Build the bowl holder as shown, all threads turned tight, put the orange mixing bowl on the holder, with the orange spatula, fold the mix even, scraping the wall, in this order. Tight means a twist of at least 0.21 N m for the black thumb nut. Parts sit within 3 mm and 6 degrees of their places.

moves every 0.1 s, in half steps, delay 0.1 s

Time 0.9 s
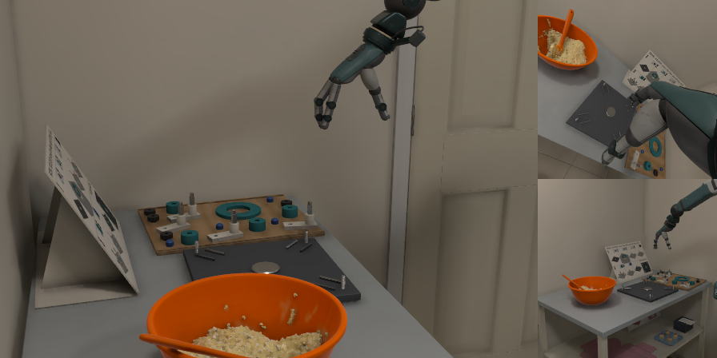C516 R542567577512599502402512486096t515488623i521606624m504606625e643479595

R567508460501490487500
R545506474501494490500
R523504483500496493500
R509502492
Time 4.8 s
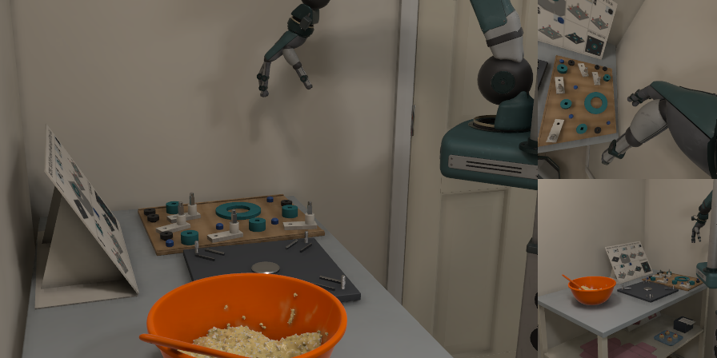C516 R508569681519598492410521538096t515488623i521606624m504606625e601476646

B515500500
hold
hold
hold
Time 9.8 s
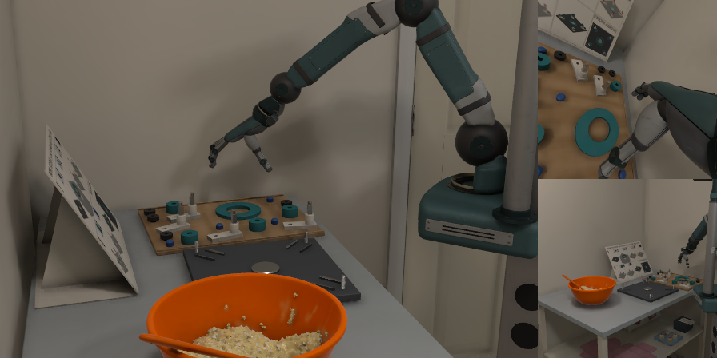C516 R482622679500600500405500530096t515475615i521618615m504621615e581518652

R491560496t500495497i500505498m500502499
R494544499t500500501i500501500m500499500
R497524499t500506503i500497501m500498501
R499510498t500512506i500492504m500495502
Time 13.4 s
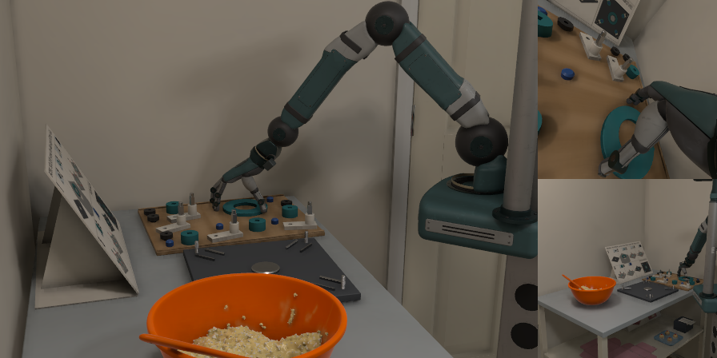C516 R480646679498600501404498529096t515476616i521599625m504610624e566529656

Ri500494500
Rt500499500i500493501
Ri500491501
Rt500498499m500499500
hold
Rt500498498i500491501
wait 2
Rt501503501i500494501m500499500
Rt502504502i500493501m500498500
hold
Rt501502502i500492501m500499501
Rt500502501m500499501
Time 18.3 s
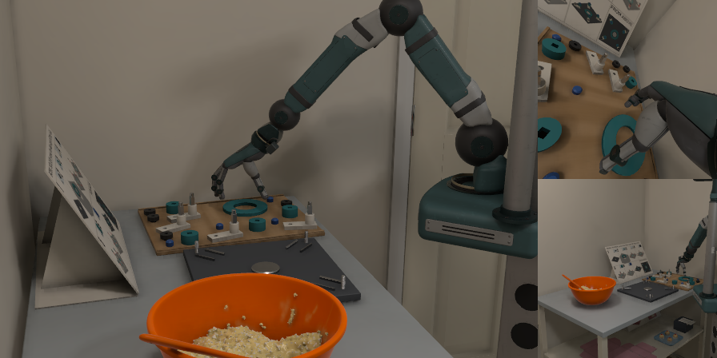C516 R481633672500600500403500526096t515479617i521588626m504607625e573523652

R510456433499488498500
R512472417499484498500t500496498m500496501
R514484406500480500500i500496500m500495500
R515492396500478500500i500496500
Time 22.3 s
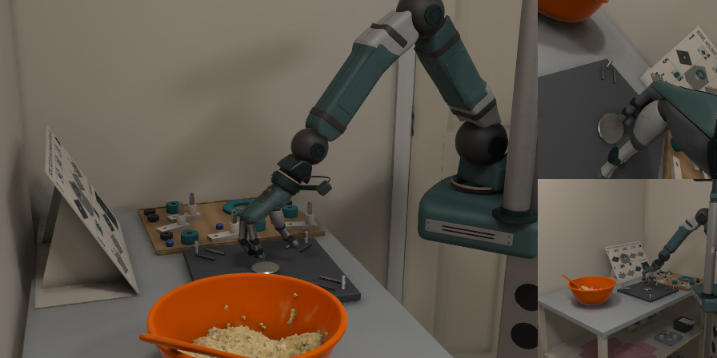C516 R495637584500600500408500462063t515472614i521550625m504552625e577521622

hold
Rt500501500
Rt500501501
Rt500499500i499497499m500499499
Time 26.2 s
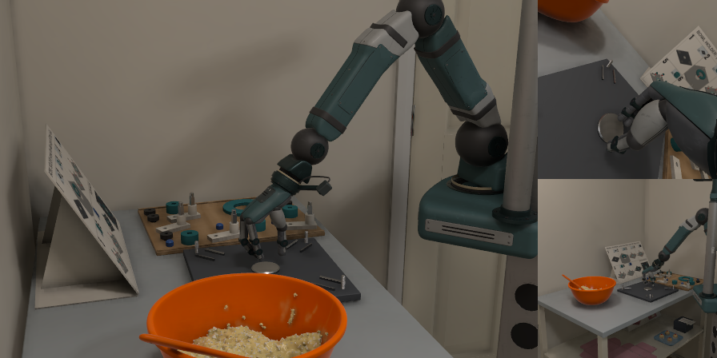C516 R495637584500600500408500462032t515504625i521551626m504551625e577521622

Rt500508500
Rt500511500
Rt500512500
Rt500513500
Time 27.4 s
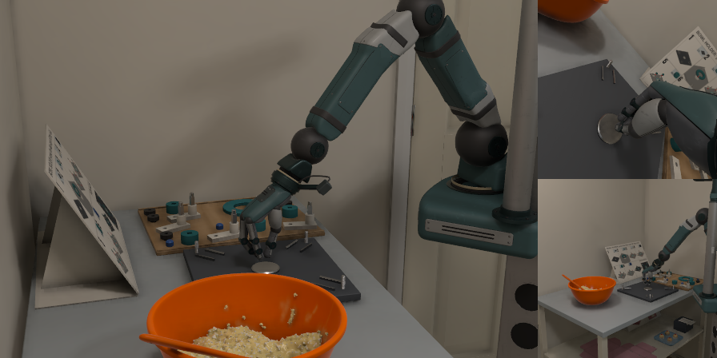C516 R495637584500600500408500462000t516535625i521551626m504551625e577521622

R501448509500502500500t500506499
R498444527500506500500t500501499
R496458557500512500500t500497500i500503500m500504501
R492478585500518500500t500494500i500508501m500508501
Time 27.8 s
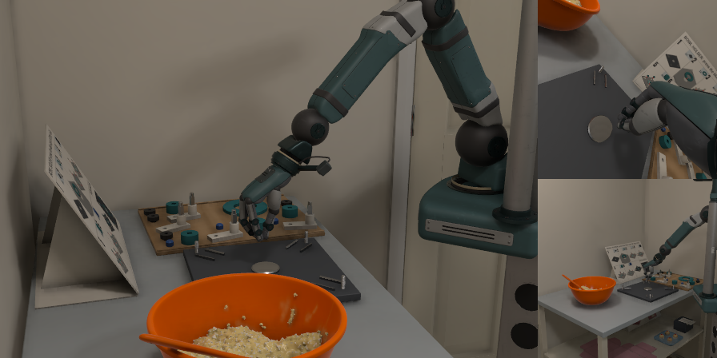C516 R495627588500600500407500464000t515539624i521552626m504551625e583518625

R489492603500522500500t500484500i500518500m500519501
R487496614500524500500t500494500i500509500m500509500
R487500619500524500500t500485500i500516499m500514499
R486500622500526500500t500496500i500504499m500504499
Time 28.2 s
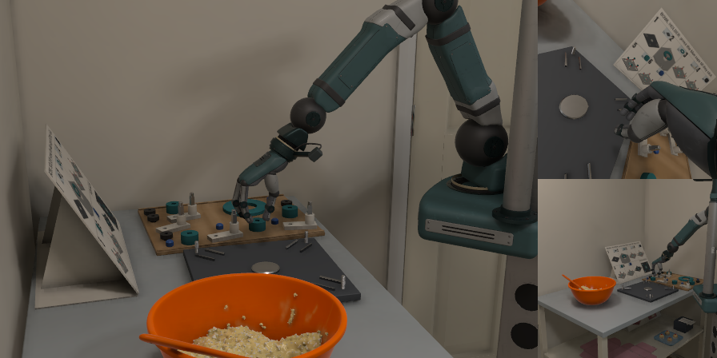C516 R493625609500600499402500480021t515529625i521564626m504565626e586515632

R488500623502526499500t500485500i500515500m500515500
R488500623502526499500t500496500i500504500m500505500
R488500623501526502500t500485500i500515500m500515500
R488500623501526502500t500495500i500504500m500504500
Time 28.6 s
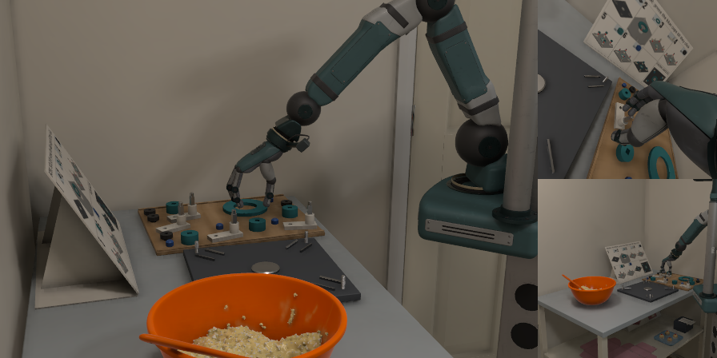C516 R490625636500600499400500501045t515517625i521577626m504578625e586515640

R488500623502524499500t500485500i500515500m500515500
R488500623502524499500t500496500i500504500m500504500
R489500625503524501500t500485500i500515500m500514500
R490502624501524502500t500493499i500506499m500506499
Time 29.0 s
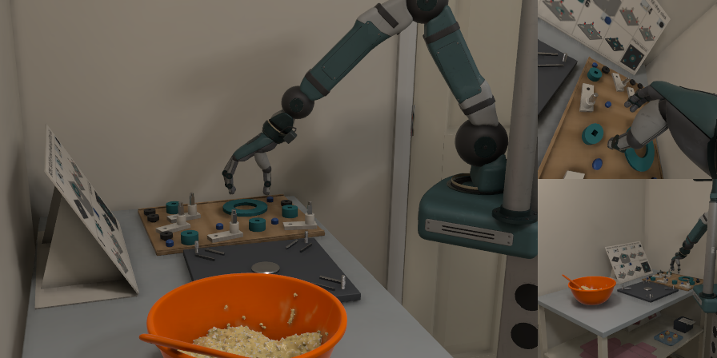C516 R488625657500600499401500516066t515506625i521588626m504588626e584516644

R489502622500522500500t500483498i500513499m500517500
R491510610500520500500t500490499i500509499m500510500
R494530584500514500500t500483495i500519493m500519495
R497542556501508502500t500482491i500516491m500520489
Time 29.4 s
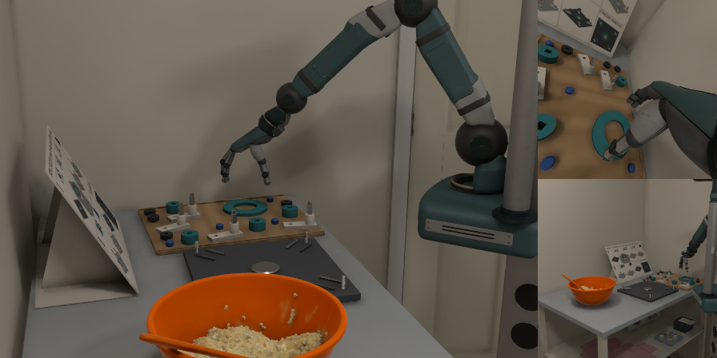C516 R485626679500600499405500531096t515490624i521603625m504604626e581518652

R499542532501504502500t503482491i500514492
R500530514t502488493i500511493
R501516506
R501504502500500500500t500499498
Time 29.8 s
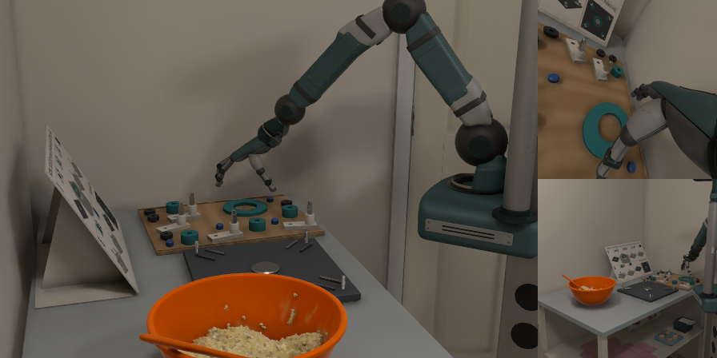C516 R485634684500600500406500534096t517472615i521620615m504622615e575522656

R501500502
Rt499500499
hold
Rt499500500
hold
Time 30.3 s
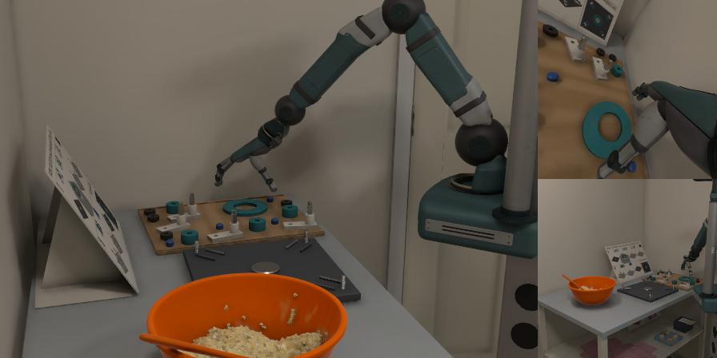C516 R485634685500600500406500534096t516471614i521622614m504622615e575522656

hold
R497518499t500501500i500499501
R496538500t500504502i500497502m500499501
R496548500t500501500i500499500m500499500
R498546501t500504502i500497501m500498501
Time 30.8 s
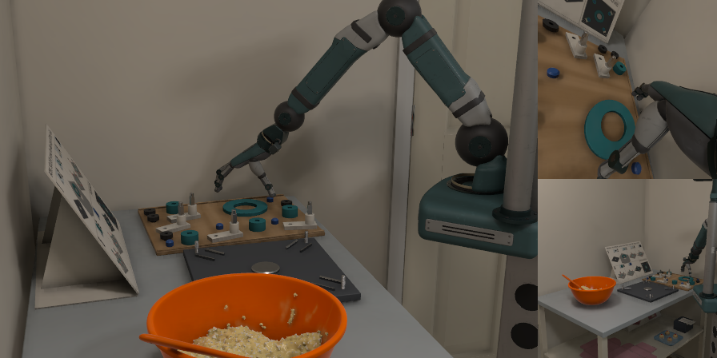C516 R484639685500600500406500534096t516473615i521620615m504622615e573524657

R500538500t499500500i500499501m500499500
R500530500t499503502i500497502m500499501
R500516500
Rm500499501
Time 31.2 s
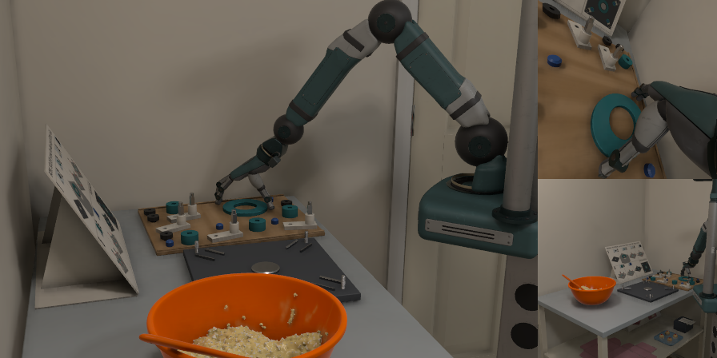C516 R484647685500600500406500534096t515476616i521617617m504621616e568528659

Rt500499500i500501500m501500500
Rt501502501i500499501m500499500
Rt501500500i500497502m500496503
Rt500503502i500495503
Rt500503502i500496503m500496503
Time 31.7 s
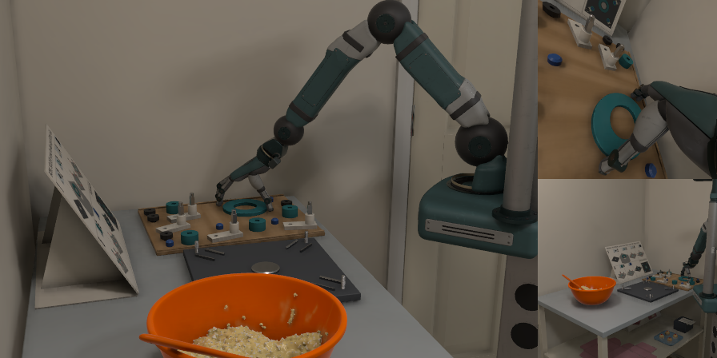C516 R484647685500600500406500534096t515478617i521616618m504618618e568528659

Ri500497502m500496503
Rt500503501i500496502m500496503
Rt500502501i500495503m500495503
Rt500497498m500494503
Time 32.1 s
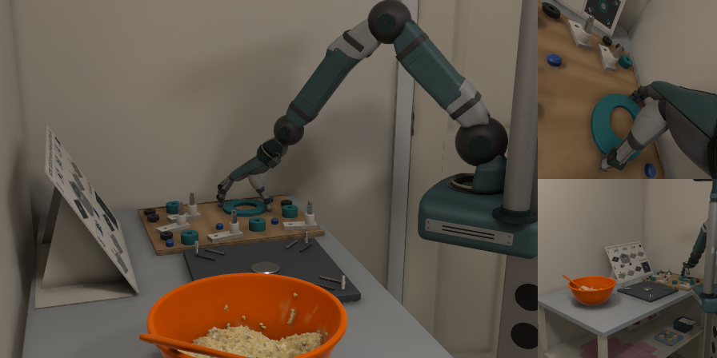C516 R484646685500600500406500534096t515481619i521611621m504615621e568528659

Ri500496502m500493503
Ri500496502m500493503
Ri500499500m500493503
Rt500499500m500493503
Rm500492503
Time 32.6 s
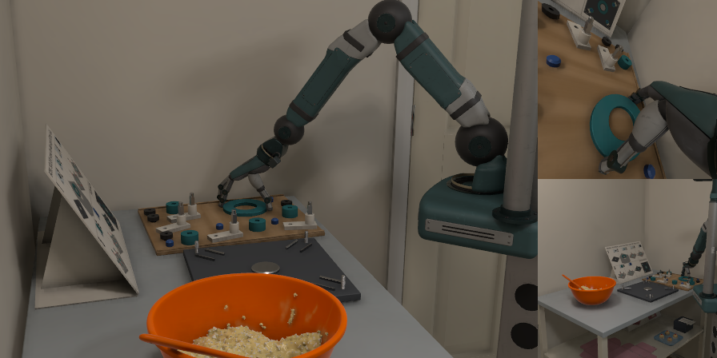C516 R484646685499600500406499534096t515478617i521608623m504613623e568528658

Ri500501500m500492502
Ri500502500m500491502
Rm500496501
Rt500504502i500497501m500495501
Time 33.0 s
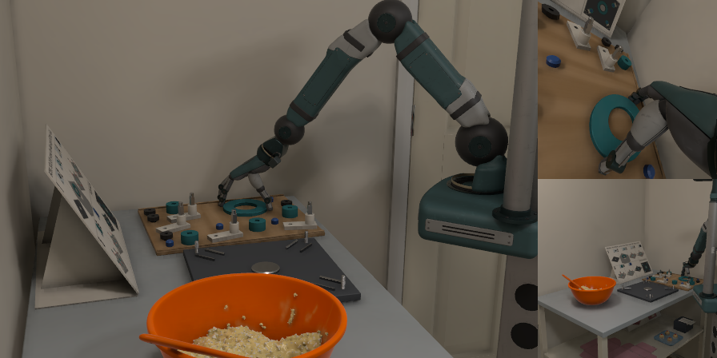C516 R484646685498600501406498534096t515477617i521610623m504611624e568528658

Rt500506502i500495501m500494501
Ri500496501
Rt500504501i500497501m500493502
Ri500496502
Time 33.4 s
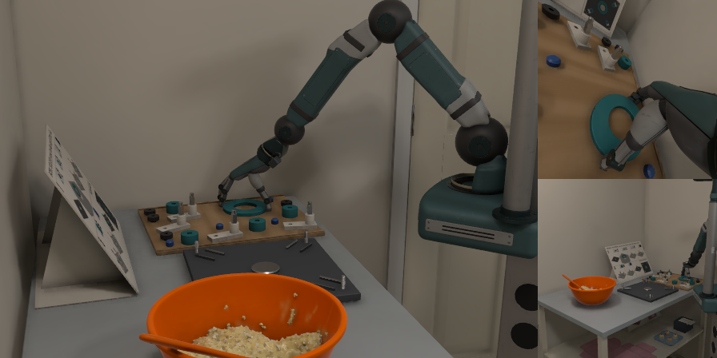C516 R484646685499600501406498534096t515482619i521608623m504611623e568528658

hold
hold
hold
R502500499
R502492499
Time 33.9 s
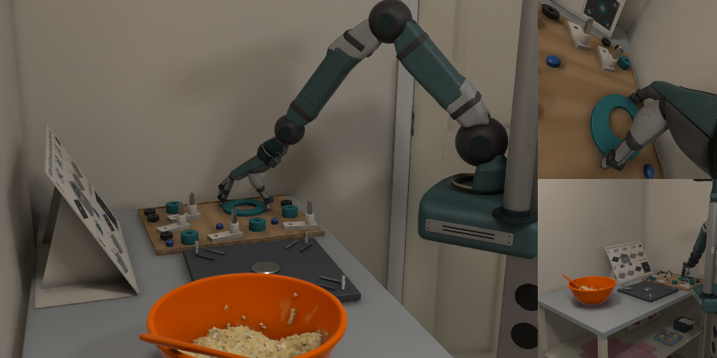C516 R484646685498600501406498534096t515482619i521607624m504611624e568528658

R502480499
R500468500
R500468500
R500476500t500503501i500495501m500499500
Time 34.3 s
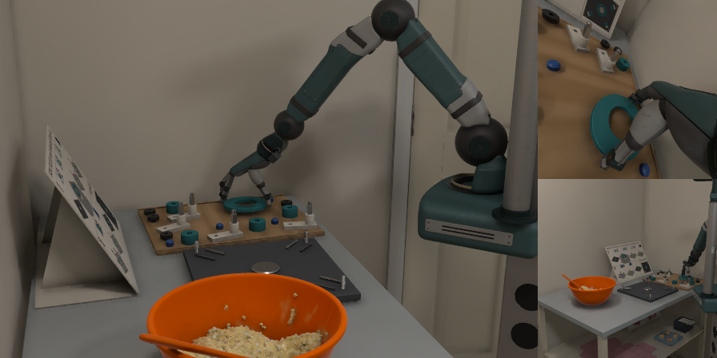C516 R484642685500600500406500534096t515482619i521607624m504606625e570526658

hold
hold
hold
R507486481500496500500
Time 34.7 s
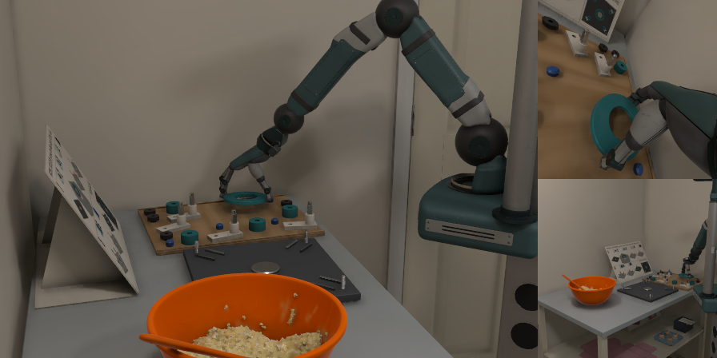C516 R484639685500600500406500534096t515482619i521606624m504606625e572525657

R518476461500494500500
R529480433500488500500
R537494413500484500500
R540500402500482500500
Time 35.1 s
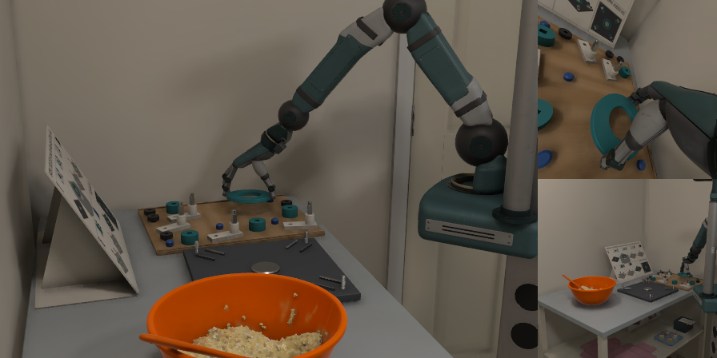C516 R488636677500600500405500530096t515482619i521606624m504606625e576521653

R542500398500482500500
R541498396499480498500
R539500396499478498500
R531500395499478498500
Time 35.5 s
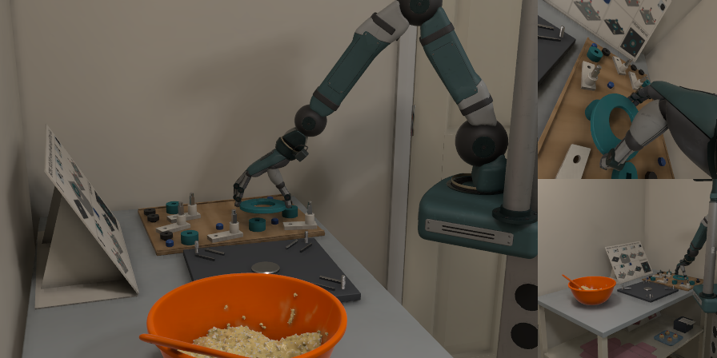C516 R496636657500600500401500516096t515482619i521606624m504606625e583517646

R526500394499476498500
R519500391497476499500
R512500391498476501500
R504500389498474501500
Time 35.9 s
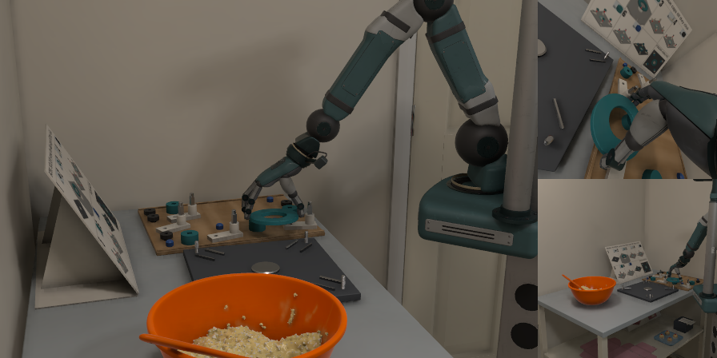C516 R502636637500600501400500500096t515482619i521606624m504606625e586515640

R496500387499474498500
R490500386499476498500
R484500385497476499500
R483498386498476501500
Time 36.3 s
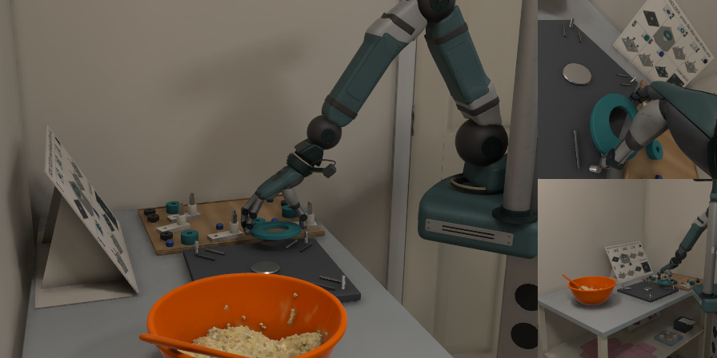C516 R502636615500600501402500482096t515482619i521606624m504606625e585516633

R482498388498478501500
R484498399498482501500
R486500414498484501500
R491500437500490500500
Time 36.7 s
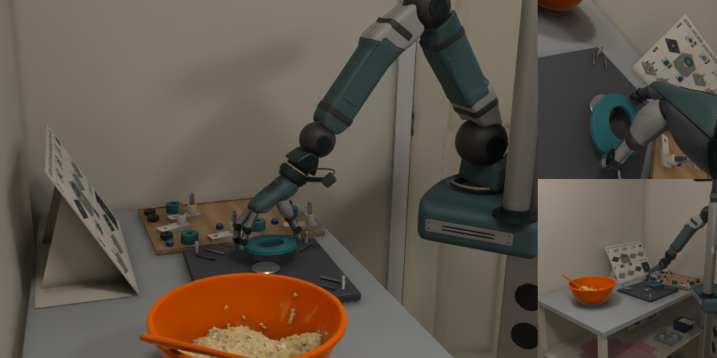C516 R498636591500600500406500465096t515482619i521606624m504606625e580519625

R496498460499494498500
R499498479
hold
hold
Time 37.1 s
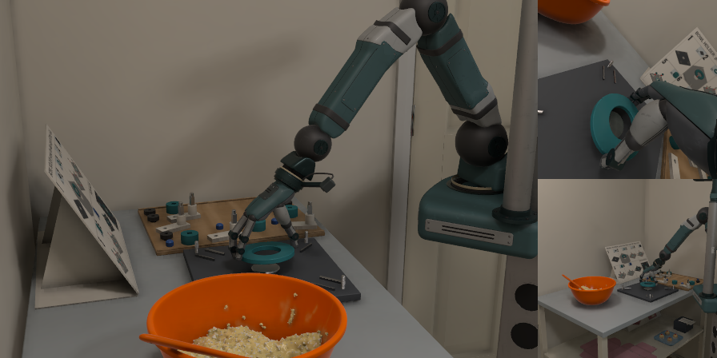C516 R497636584501600500408501462096t515482619i521606624m504606625e579520623

hold
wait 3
R500508500
R498518501
R497526499
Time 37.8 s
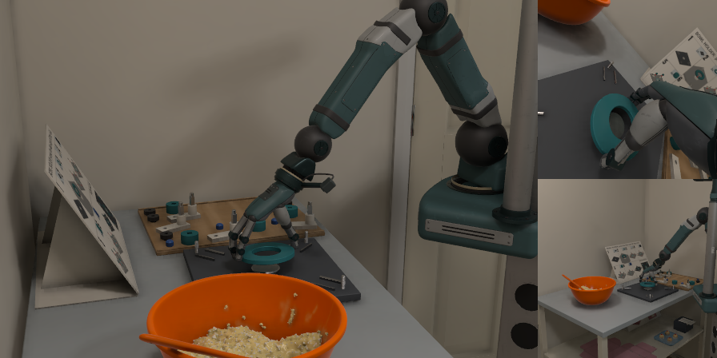C516 R497637584500600500408500462096t515482619i521606624m504606625e579520622

R497528499
R500524500
R500518500
hold
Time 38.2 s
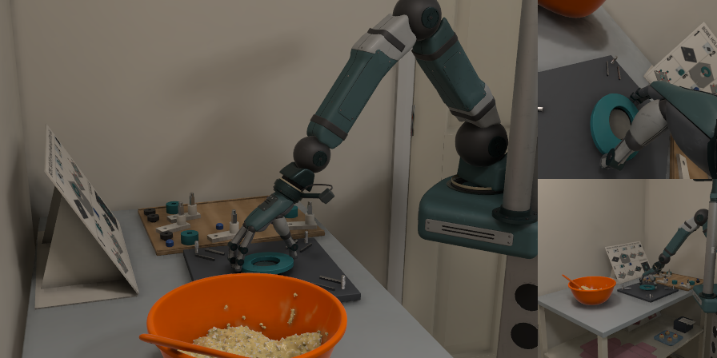C516 R497642584500600500408500462096t515482619i521606624m504606625e575523621

hold
hold
R500500500500500500500
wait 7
R500502500t500502501i500498501
Rt499500500i500499500
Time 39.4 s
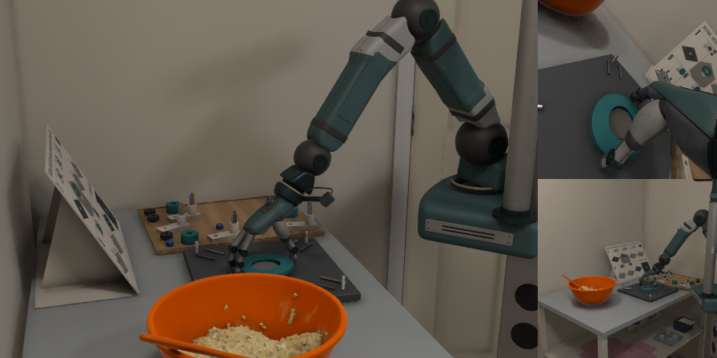C516 R497643584500600500408500462096t515482619i521606624m504606625e574523621

Rt497498499i500502499m500502500
Rt501496497i500504497m500505498
Rt501491495i500512492m500512493
Rt500493496i500512493m500513491
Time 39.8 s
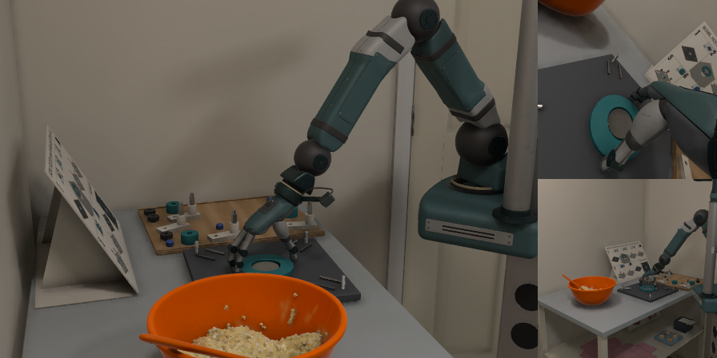C516 R497643584500600500408500462096t515479618i521608622m504609624e574523621

Rt500497498m500511493
Rm500505497
R500494500t501500500
R500486500
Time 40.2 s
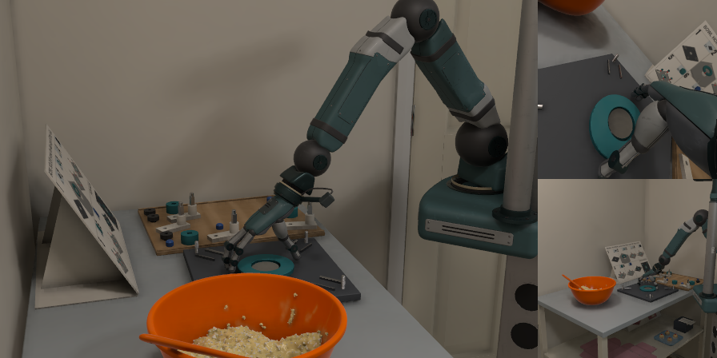C516 R497643584500600500408500462096t515474615i521619616m504620616e574523621

R503470501
R503454501
R500442500
R500438500
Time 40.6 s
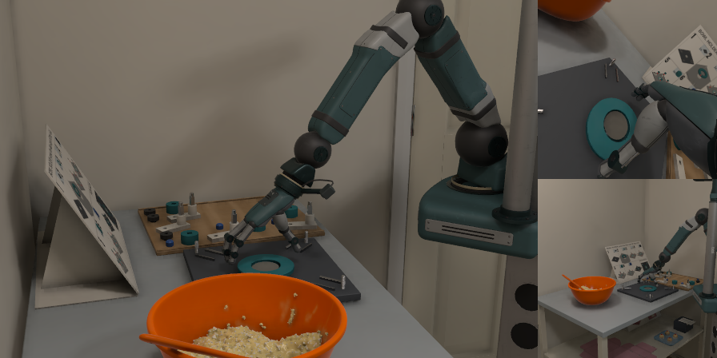C516 R497636584500600500408500462096t516474615i521619616m504621616e580520623

R500446500
R500462500
R500478500
hold
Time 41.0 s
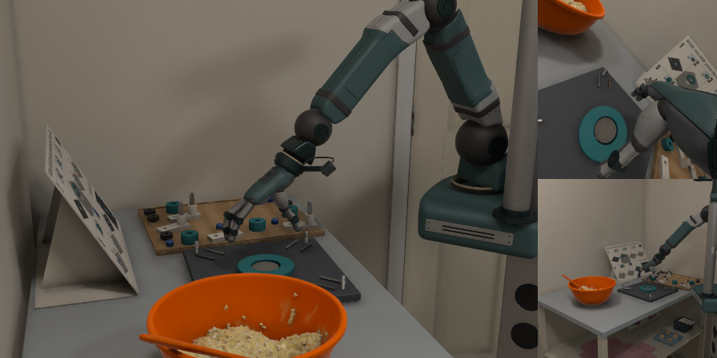C516 R497627584500600500408500462096t516474615i521619616m504621616e584517625

hold
hold
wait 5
Rt499503502i501497503m500498502
Rt500508506i501491507m501493505
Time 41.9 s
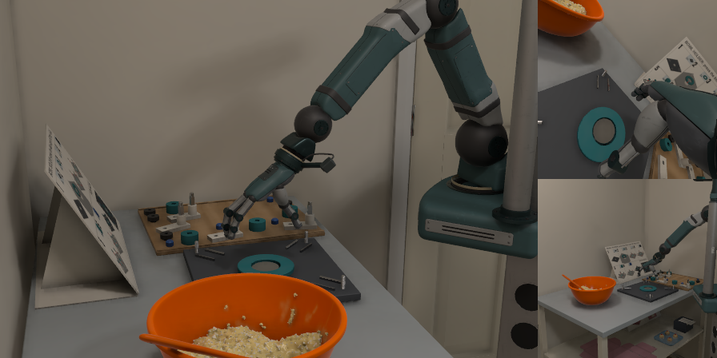C516 R497626584500600500408500462096t516474615i521619616m504620616e585517625

Rt501511507i502488507m502489507
Rt501511506i502489506m502488507
Rt500508503
hold
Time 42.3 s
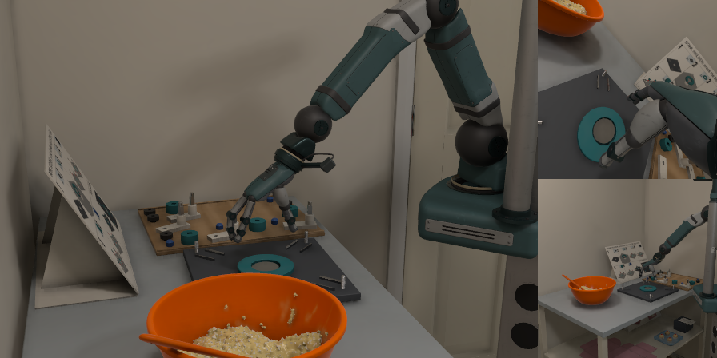C516 R497626584500600500408500462096t516485622i524606624m506609624e585517625

hold
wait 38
R495500510500502500500t500501500i500499500m500499500
R489500521500504500500t500504501i500496501m500496500
R479500542500508500500i500497501
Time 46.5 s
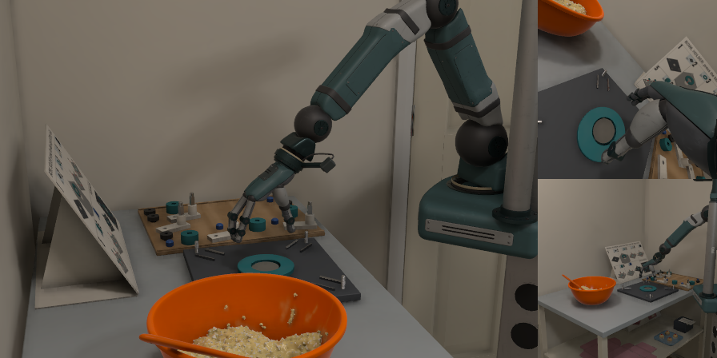C516 R496626585500600500407500462096t516488623i524606624m506606625e584517625

R469500560500514500500t499506501i500494501m500495500
R460500579500518500500t499504501i500497501m500499500
R453500591500520500500t500507502i500497501m500498501
R450498597501522502500t500505500i500496500m500495500
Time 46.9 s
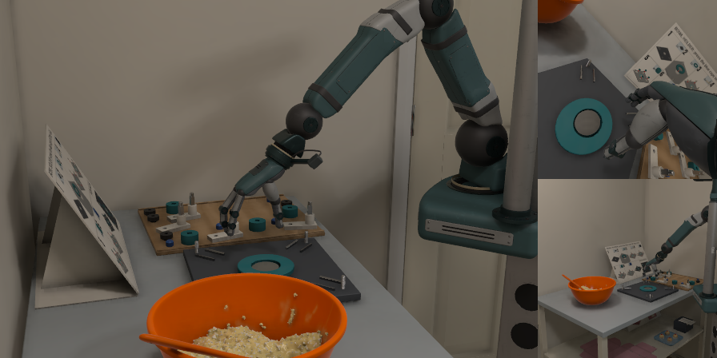C516 R491626596500600500404500471092t515494624i524600626m506602625e582517628

R449498600501522502500i500490500m500489500
R449500600501522502500i500492499
R450500602500520500500t500507500i500494499m500492500
R449500600500520500500t500505500m500495500
